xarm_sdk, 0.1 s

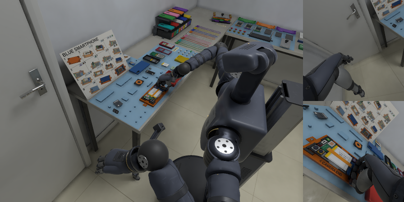R 435 -274 18, 2 0 -100, 99 -13 2, 0, tips 18 37 104, 19 56 105, 7 43 74, -10 40 66, -21 39 60. L 363 406 219, 0 0 -100, -100 0 0, 96, tips 15 12 123, 21 -106 124, 4 -106 125, -13 -107 122, -28 -104 102. Base. Camera 202 635 800, 23 -68 -69, -92 -37 7
right.set_servo_cartesian([434.6, -273.5, 17.7, 179.1, -0.2, 82.5])
right.set_gripper_position(0)
right.move_thumb(17.6, 37.4, 104.4)
right.move_index(18.9, 56.4, 105.4)
right.move_middle(6.6, 43.2, 74.3)
right.move_ring(-9.7, 40.2, 66.4)
right.move_little(-21.5, 39.0, 60.1)
left.set_servo_cartesian([362.6, 406.0, 219.1, -179.9, -0.1, -89.9])
left.set_gripper_position(850)
left.move_thumb(15.1, 12.0, 123.1)
left.move_index(21.1, -105.7, 124.2)
left.move_middle(4.0, -106.2, 125.3)
left.move_ring(-12.5, -106.9, 121.5)
left.move_little(-28.1, -104.4, 102.2)
base.move(0.0, 0.0, 0.0)

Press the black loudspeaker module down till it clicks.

right.set_servo_cartesian([433.6, -274.3, 6.5, 180.0, 0.0, 82.4])
right.set_gripper_position(57)
right.move_thumb(17.6, 31.5, 109.4)
right.move_index(17.0, 63.5, 111.5)
right.move_middle(6.6, 43.3, 74.4)
right.move_ring(-9.5, 40.3, 66.0)
right.move_little(-21.3, 39.0, 60.2)
left.set_servo_cartesian([364.8, 405.4, 218.8, -180.0, 0.0, -89.9])
